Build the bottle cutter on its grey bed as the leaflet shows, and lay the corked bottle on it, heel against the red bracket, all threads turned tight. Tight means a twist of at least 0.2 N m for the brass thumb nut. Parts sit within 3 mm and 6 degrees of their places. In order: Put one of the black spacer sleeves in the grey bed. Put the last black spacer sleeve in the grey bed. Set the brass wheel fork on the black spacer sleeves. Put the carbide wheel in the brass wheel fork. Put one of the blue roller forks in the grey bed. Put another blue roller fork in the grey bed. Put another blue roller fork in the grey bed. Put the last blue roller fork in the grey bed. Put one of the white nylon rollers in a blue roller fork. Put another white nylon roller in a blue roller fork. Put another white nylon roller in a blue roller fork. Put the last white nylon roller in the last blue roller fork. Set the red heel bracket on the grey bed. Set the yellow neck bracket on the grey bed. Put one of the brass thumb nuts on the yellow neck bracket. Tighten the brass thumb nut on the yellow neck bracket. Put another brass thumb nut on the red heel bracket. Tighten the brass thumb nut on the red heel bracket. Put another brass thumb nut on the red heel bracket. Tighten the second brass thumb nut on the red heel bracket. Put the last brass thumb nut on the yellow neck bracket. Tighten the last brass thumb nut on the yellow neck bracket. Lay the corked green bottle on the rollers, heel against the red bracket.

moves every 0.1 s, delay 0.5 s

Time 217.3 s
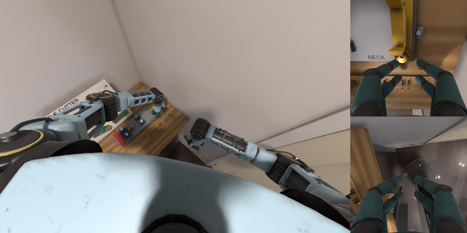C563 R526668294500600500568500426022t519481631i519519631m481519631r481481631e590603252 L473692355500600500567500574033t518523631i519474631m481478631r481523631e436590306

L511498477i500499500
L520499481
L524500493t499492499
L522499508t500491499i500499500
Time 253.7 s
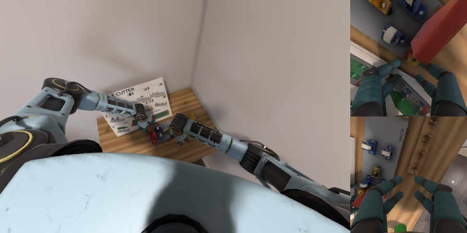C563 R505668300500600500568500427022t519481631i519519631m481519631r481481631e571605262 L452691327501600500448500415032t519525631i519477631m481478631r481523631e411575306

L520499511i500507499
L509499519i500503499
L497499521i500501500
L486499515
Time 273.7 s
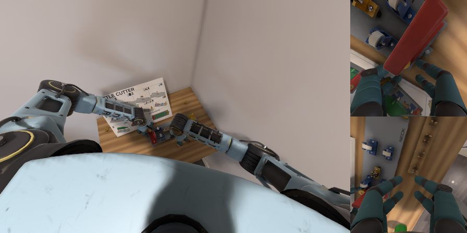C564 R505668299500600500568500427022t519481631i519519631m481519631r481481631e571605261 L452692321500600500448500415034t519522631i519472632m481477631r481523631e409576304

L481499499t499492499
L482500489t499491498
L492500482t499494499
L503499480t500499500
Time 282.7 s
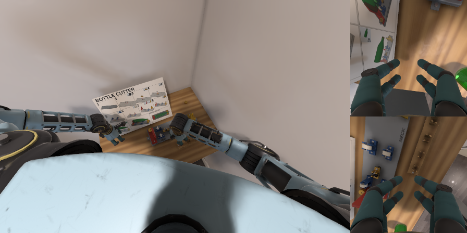C563 R505668300500600500568500427022t519481631i519519631m481519631r481481631e572605262 L411676303501600500559500420034t519525631i519475631m481475631r481525631e381557276

L467515524500454500500
L475522530501455500500e513521529
L482525531501460501500
L487525530501467501500
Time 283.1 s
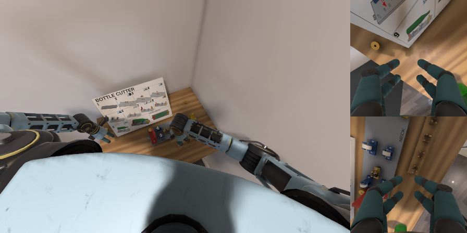C563 R505668300500600500568500427022t519481631i519519631m481519631r481481631e572605262 L394676304501600500592499462034t519525631i519475631m481475631r481525631e379554271

L491521522500477501500
L496516513500486501500
L498510506501493501500
hold
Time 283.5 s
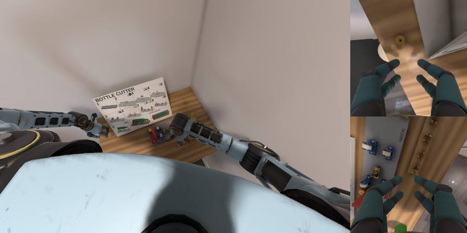C563 R505668300500600500568500427022t519481631i519519631m481519631r481481631e572605262 L383682312501600500599499513034t519525631i519475631m481475631r481525631e381557276

hold
L501500499
hold
hold
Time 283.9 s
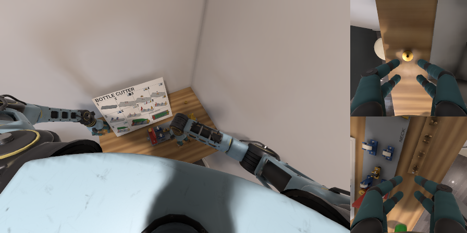C564 R505668300500600500568500426022t519481631i519519631m481519631r481481631e572605261 L380689319501600500592499538034t519525631i519475631m481475631r481525631e386565284

L501499499
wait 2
L500502499t500502500i500498500m500498500r500502500
L500505499
L499510500499500500500
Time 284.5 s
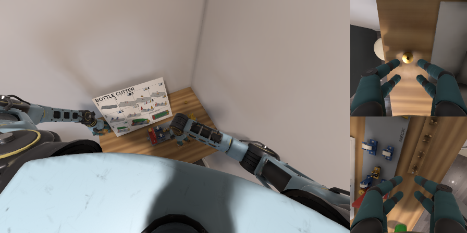C563 R505668300500600500568500427022t519481631i519519631m481519631r481481631e572605262 L380690319500600501592500540034t519525631i519475631m481475631r481525631e387566285

L499514500
L499514500
L500511499
L501506499
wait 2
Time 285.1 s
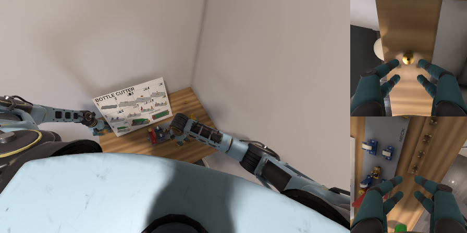C563 R505668300500600500568500427022t519481631i519519631m481519631r481481631e572605262 L380692320500600500592500540038t519527631i519473631m481474631r481527631e388568286

hold
Lt500495500i500505500m500504500r500495500
hold
Lt500495500i500505500m500504500
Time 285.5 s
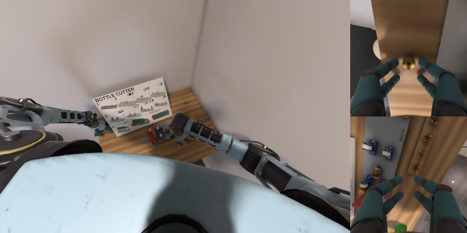C563 R505668300500600500568500427022t519481631i519519631m481519631r481481631e572605262 L379696320500600499592500540038t519527631i519473631m481473631r481527631e390572286

Lt500495500i500505500m500504500r500495500
Lt500495500i500505500m500504500
Li500504500m500504500r500496500
Lt500497499i500505499m500504499r500496499
Lt500491497i500514495m500512496r500488496
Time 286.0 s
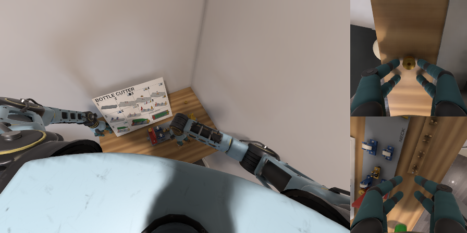C563 R505668300500600500568500426022t519481631i519519631m481519631r481481631e572605262 L379696320500600500592500540032t519523631i519476631m481476631r481524631e390572287

Lt500487495i500520492m500517493r500482493
L499497498t500489496i500517493m500512495r500488495
L496494497i500516494m500505498r500495498
L492488495t500492497i500513496m500499501r500502501
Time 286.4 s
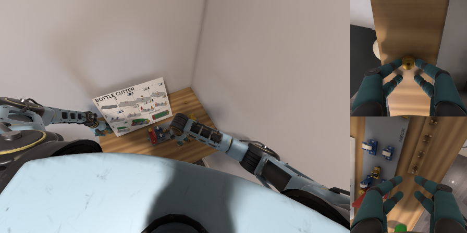C563 R505668300500600500568500427022t519481631i519519631m481519631r481481631e572605262 L379696320500600500592500540023t519519632i519480631m481480631r481519631e390572287

L488483493t500493498i500510497m500496502r500504502
L485479490t500494498i500509497m500495502r500505502
L484476487500502500500t500495499i500508498m500495502r500505502
L492477482500505500500t500496499i500507498m500496502
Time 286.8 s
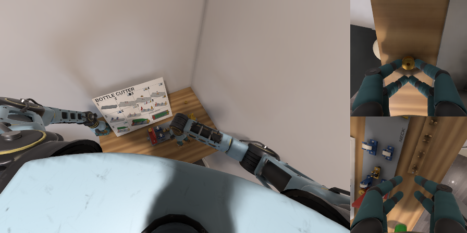C563 R505668300500600500568500427022t519481631i519519631m481519631r481481631e572605262 L379696320500600500592500540020t519518631i519481631m481493626r481506626e390572287

L504479477500509500500
L521483469500514500500r500502501
L537486463500519500500m500499500
L550488458500523500500m500499500
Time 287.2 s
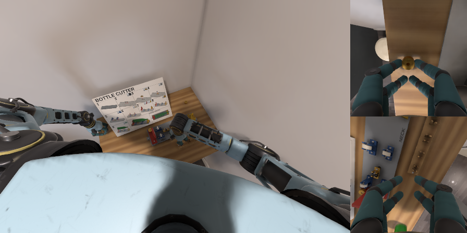C563 R505668300500600500568500427022t519481631i519519631m481519631r481481631e572605262 L376692318500600500592500540021t519518631i519481631m481490628r481509628e387569284

L559490458500526499500t500496499i500507498
L564492460500527499500m500499500
L566495464500528499500
L568497470500528499500
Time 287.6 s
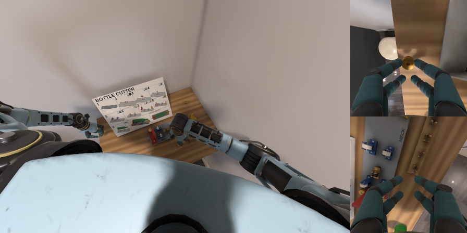C563 R505668300500600500568500427022t519481631i519519631m481519631r481481631e572605262 L375685311500600500595500532022t519518631i519480631m481486629r481512629e382561279

L570498477500528499500
L572499485500527499500
L573499492500527499500e516523528
L574499500500527499500e522526534
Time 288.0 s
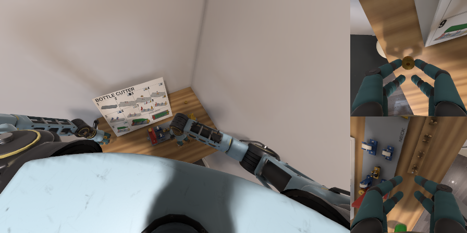C563 R505668300500600500568500426022t519481631i519519631m481519631r481481631e572605262 L392682299499600500600501505022t519518631i519480631m481486630r481513630e379556273

L574499506500527499500e528527539
L574499512500528500500m500501500e534527542
L572499516500527500500e540527542
L567501518500525500500e542524539
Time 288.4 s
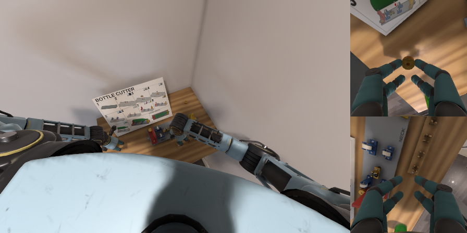C563 R505668300500600500568500426022t519481631i519519631m481519631r481481631e572605262 L414681290500600500596500474022t519518631i519480631m481485630r481513630e381559276

L560504517500522499500e542521534
L547507513501518499500
L534509509501513499500
L520510505
